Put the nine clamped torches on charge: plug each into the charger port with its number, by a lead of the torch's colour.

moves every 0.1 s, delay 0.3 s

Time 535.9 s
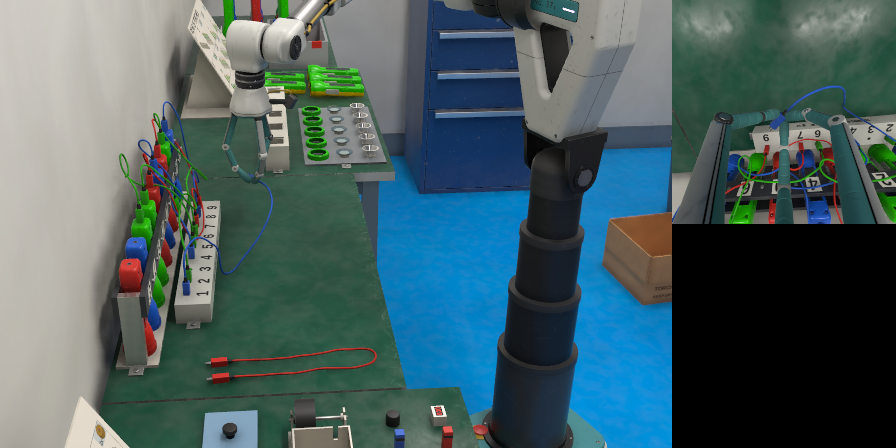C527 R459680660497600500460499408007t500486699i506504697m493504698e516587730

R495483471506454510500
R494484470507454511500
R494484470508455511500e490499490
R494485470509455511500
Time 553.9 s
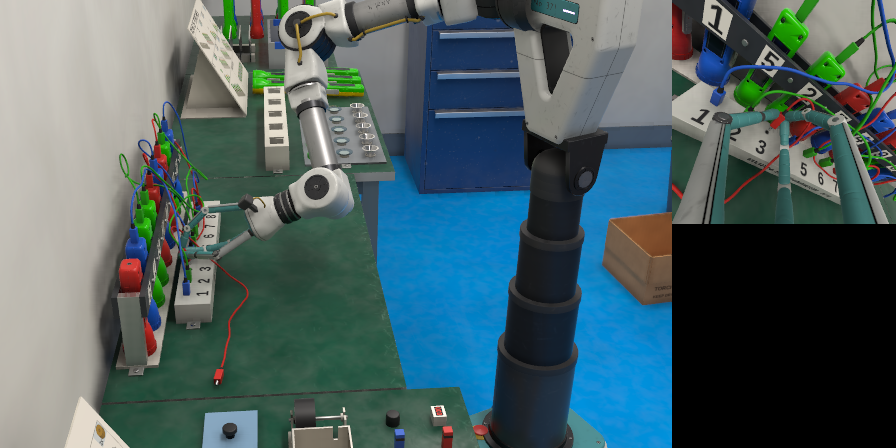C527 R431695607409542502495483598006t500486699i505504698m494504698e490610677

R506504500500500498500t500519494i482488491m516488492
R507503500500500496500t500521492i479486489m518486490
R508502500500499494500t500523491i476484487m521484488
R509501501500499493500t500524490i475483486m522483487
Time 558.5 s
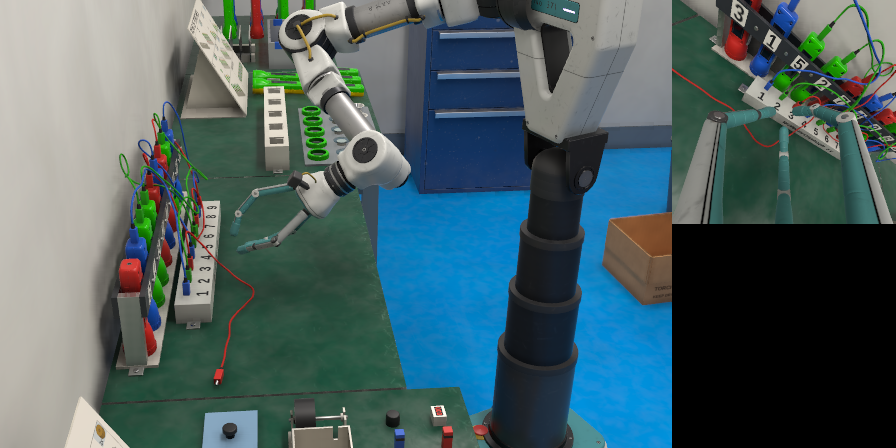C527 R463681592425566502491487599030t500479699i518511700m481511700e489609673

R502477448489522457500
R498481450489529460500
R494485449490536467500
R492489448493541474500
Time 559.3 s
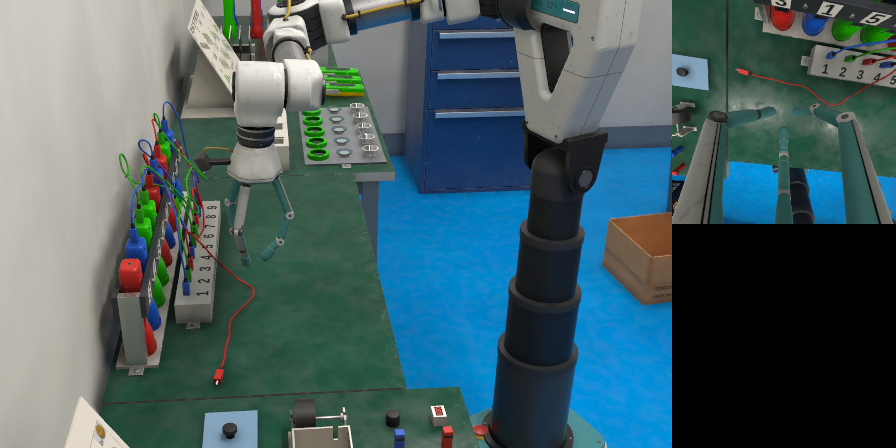C527 R467672559497600501541501591030t500479699i518511700m481511700e486599649

R480519456500551501500
R480528462500550501500
R483539469500544501500
R486546477500537501500
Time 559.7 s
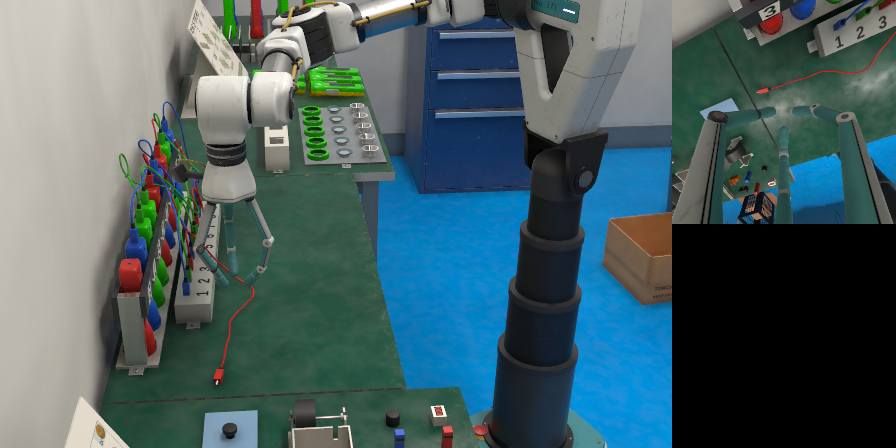C527 R461674543501600500583499556030t500479699i518511700m481511700e491600630

R491547485500526501500
R495541492500516502500
R498528496
hold
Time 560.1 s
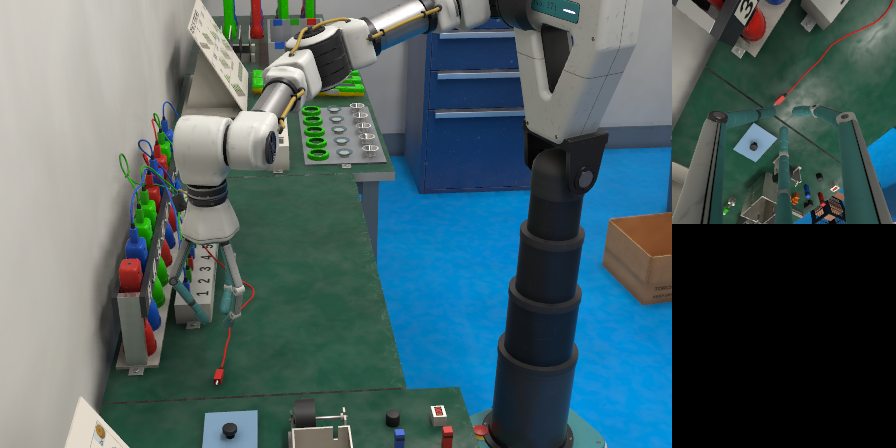C527 R456688534501600500599499515030t500479699i518511700m481511700e498606616

hold
hold
hold
hold
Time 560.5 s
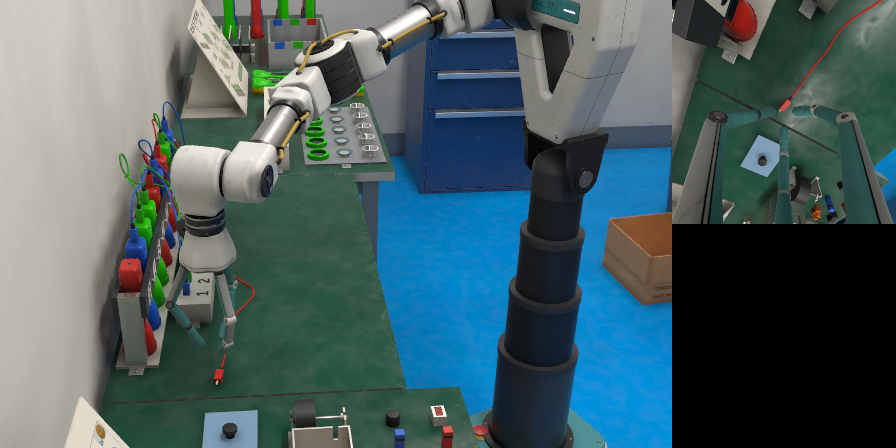C527 R455695533500600500600500509030t500479699i518511700m481511700e501609613

R506517505500499500500
R509533509500499499500e503515505
R509541509
R505535505
R503526502
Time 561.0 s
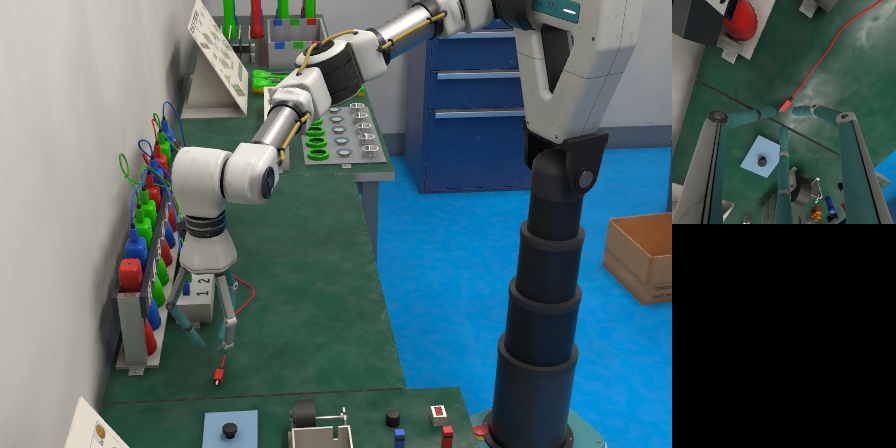C527 R455698534500600500600500509030t500479699i518511700m481511700e501611614

R502518500
R502511500
R502507501t500502500i498498500m503498500
Rt500505500i496497500m505497500
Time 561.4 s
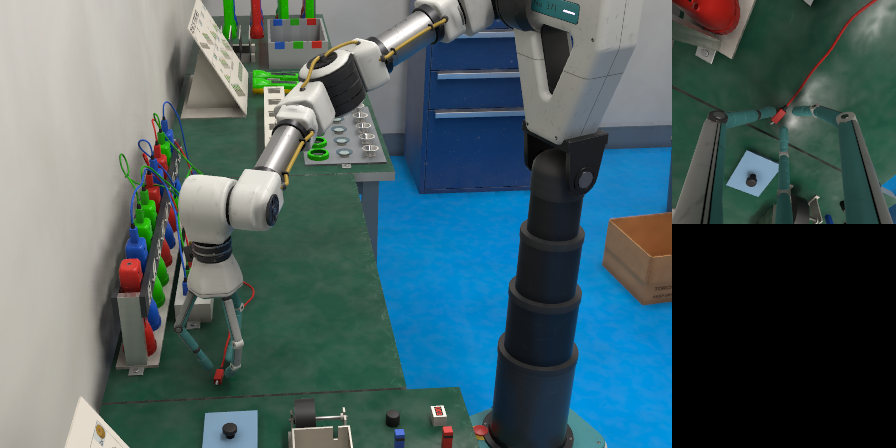C527 R457709536501600500600499510030t500479699i518511700m481511700e504615612

Ri496498500m505497500
Rt500505500i495498500m505497500
Rt500505500i495498500m505497500
Rt500505500i496497500m505498500
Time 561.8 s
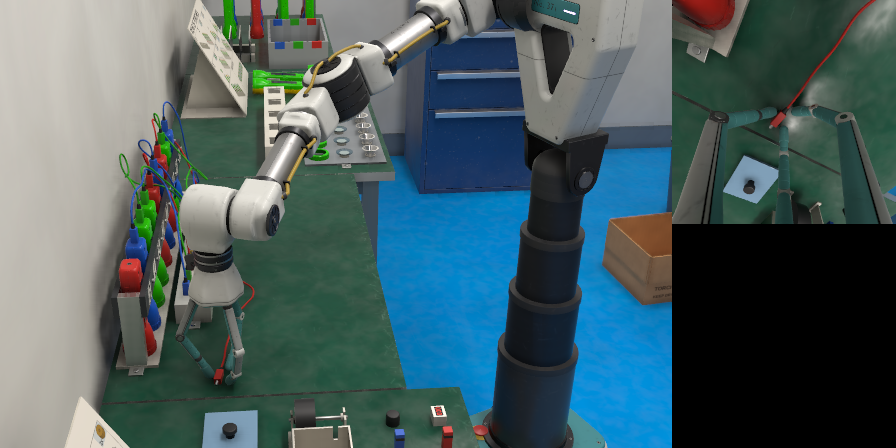C527 R457711535501600500600499510023t500483699i516509700m483509700e504616612

Rt500499500i495497500m501500500
Rt500508497i489493496m511494496
Rt500518493i479487490m523487490
Rt500526489i472482485m528482485
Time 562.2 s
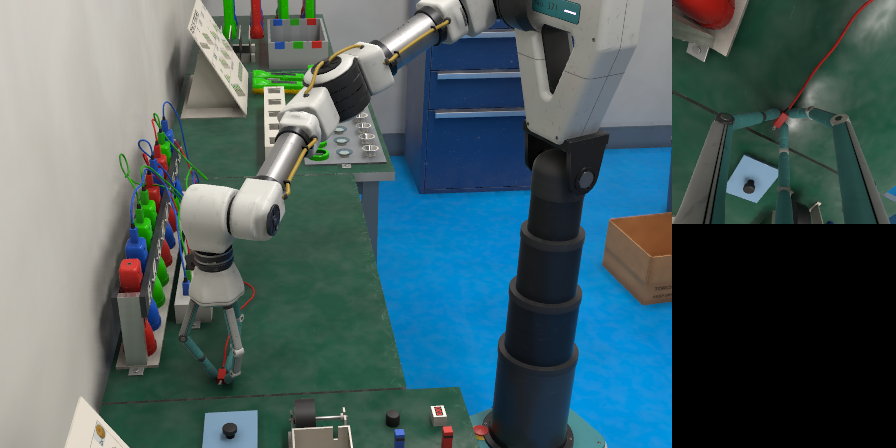C527 R457711536501600500600499510016t500486700i512507700m486508700e504616612

Ri476482486m521483488
Rt500524490m517483490
Ri478481487m517482490
Ri479480487m516481490
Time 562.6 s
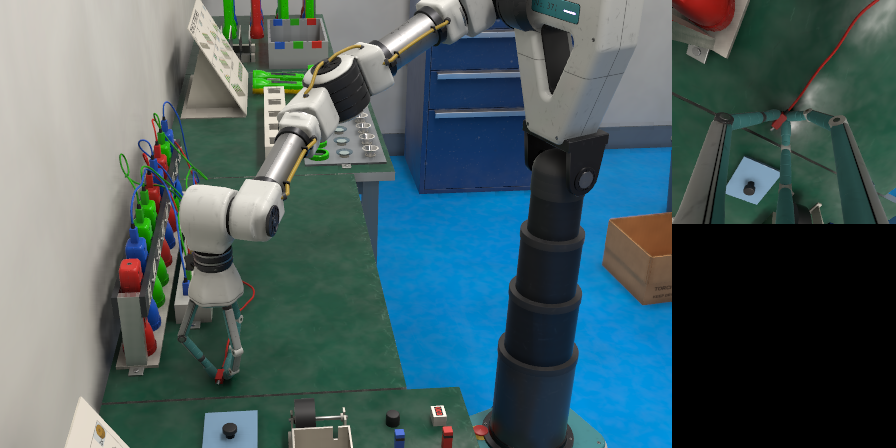C527 R457712536500600500600500510006t500488698i506506698m495506697e504616612

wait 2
R501488500i480479487m515480490
R501475501
R499458502499498500500t500521492i484482491m511482493
R498447505500494500500t500518494i490485494m505486496
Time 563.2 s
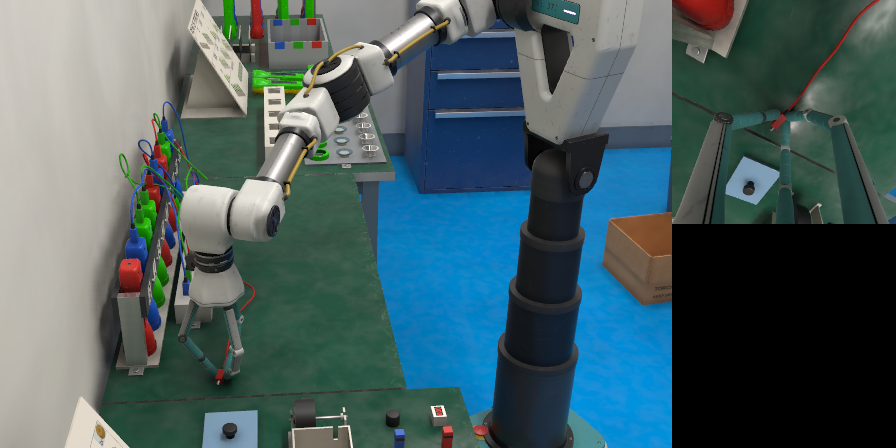C527 R457712536500600500600500510006t500488698i506506698m495506697e504616612

R495439507500485500500m505486496
R493435509500476501500t500521493i491485494e480468517
R491437510501468503500t500523491i492485494e482467518
R490442511503463506500e484466517
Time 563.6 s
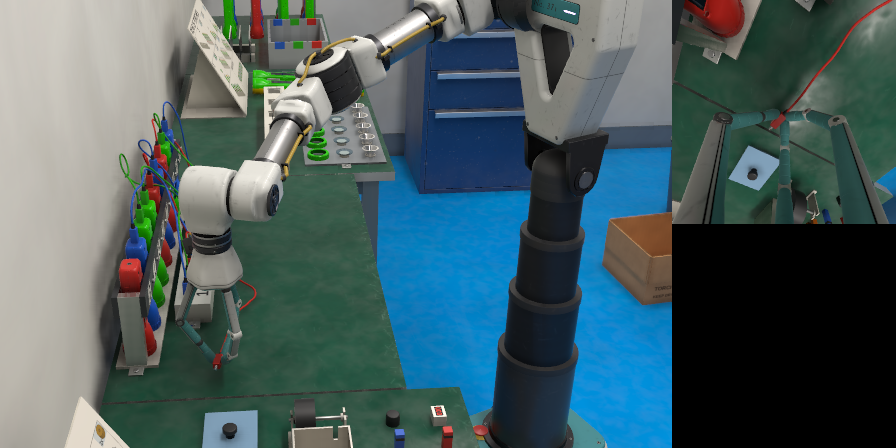C527 R456699537500600500599500513007t500486699i506505698m494504697e499611618

R490449511506462512500t500522492i493484494m505486496e487472517
R490455511508463518500e487474517
R490461511511465522500
R489465510513467525500
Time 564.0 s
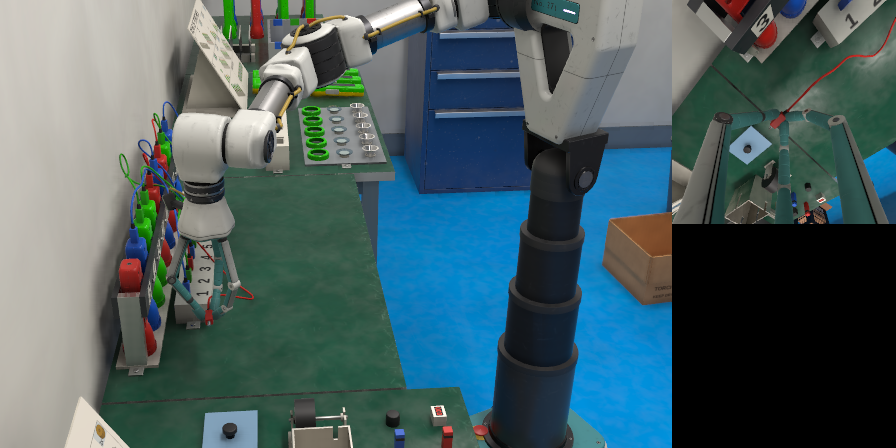C527 R452680540496600500589503546007t500486699i505505698m493504698e493600624

R488469510515468526500
R487473509517469526500
R485476510520470526500
R484480509522471526500
